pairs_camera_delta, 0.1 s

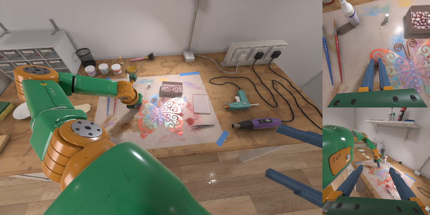R 207 76 218, -79 -34 51, 57 -72 40, 80. L -119 -15 642, 2 18 98, 100 2 -2, 11. Camera 546, 0 -56 -83

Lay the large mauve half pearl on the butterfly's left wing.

R: position x=+0 y=+0 z=+0 rotation rx=+0.1 ry=+0.0 rz=+0.0 | L: position x=+1 y=+0 z=-1 grip=-1
